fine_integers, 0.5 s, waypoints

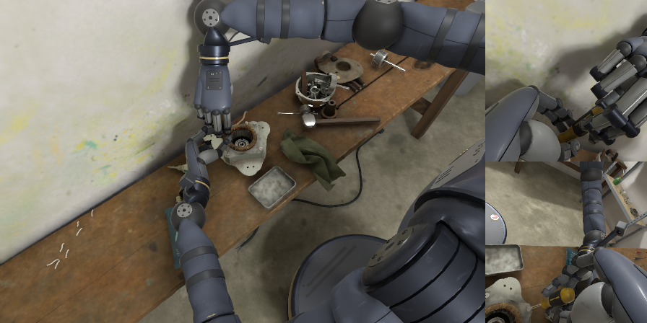R 533 138 193, 3 0 -100, -73 68 -2, 33, tips 15 23 124, 24 71 126, 7 71 125, -10 40 66, -22 39 60. L 536 143 149, 6 -100 -7, -100 -5 -3, 14, tips 15 -32 124, 24 -60 125, 6 -61 125, -10 -43 56, -22 -42 51. Base. Camera 137 405 783, 41 -33 -85, -66 -75 -3
53338,13794,19296,-12475,28565,-222,3331,1514,2291,12426,2411,7125,12566,658,7118,12542,-984,4003,6601,-2162,3882,5983,53650,14306,14915,12879,-12566,12390,1386,1480,-3157,12429,2388,-6025,12527,577,-6059,12547,-1029,-4313,5585,-2194,-4162,5064,0,0,0

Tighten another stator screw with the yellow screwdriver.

53578,13808,19378,-12454,28570,-231,2795,1522,2496,12383,2361,6861,12519,656,6851,12590,-980,4018,6594,-2106,3883,5982,53668,14274,14891,12882,-12569,12386,0,1505,-4350,12067,2291,-5455,12339,552,-5490,12334,-1043,-4340,5577,-2121,-4081,5134,-1,9,4
